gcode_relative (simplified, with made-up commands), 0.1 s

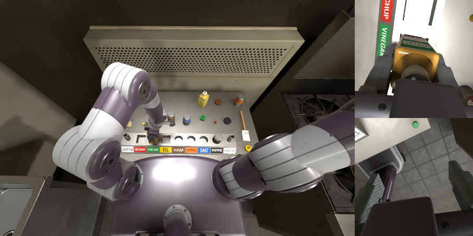R 164 -459 1073, 0 0 -100, -26 -97 0, 94. L 310 143 973, -1 27 -96, 100 -1 -1, 53. Base. Head 0 60. Camera 8 -2 1689, 50 0 -87, 0 -100 0

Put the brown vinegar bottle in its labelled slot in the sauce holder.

T2 G91 G1 X0.0 Y0.2 Z-8.3 A0.0 B0.0 C0.0 S48.3
